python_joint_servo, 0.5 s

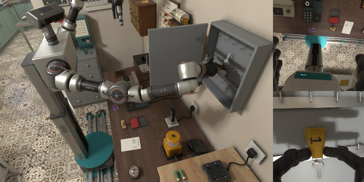R joints 77 32 -16 29 -108 45 41, 911 -488 1380, 94 21 -26, -22 98 -1, 17, tips 0 -20 129, 23 103 129, 0 14 131, -23 103 128. L joints 149 0 -130 57 -24 101 -49, 485 -8 1542, 0 0 -100, 0 -100 0, 126, tips 0 76 145, 23 -74 147, 0 -74 147, -23 -74 147. Torso joints 855. Base. Camera 366 -1087 1861, 12 75 -65, 97 -23 -8
right.servo_j([1.343, 0.558, -0.272, 0.511, -1.887, 0.794, 0.713])
right.gripper.move(0.017)
right.move_thumb(0.000, -0.020, 0.129)
right.move_index(0.023, 0.103, 0.129)
right.move_middle(0.000, 0.014, 0.131)
right.move_ring(-0.023, 0.103, 0.128)
left.servo_j([2.605, 0.008, -2.263, 1.001, -0.418, 1.765, -0.855])
left.gripper.move(0.126)
left.move_thumb(0.000, 0.076, 0.145)
left.move_index(0.023, -0.074, 0.147)
left.move_middle(0.000, -0.074, 0.147)
left.move_ring(-0.023, -0.074, 0.147)
torso.move(0.855)
base.move(0.000, 0.000, 0.000)

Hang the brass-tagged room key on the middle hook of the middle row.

right.servo_j([1.359, 0.525, -0.241, 0.425, -1.851, 0.752, 0.609])
right.gripper.move(0.002)
right.move_thumb(0.000, -0.001, 0.116)
right.move_middle(0.000, -0.015, 0.108)
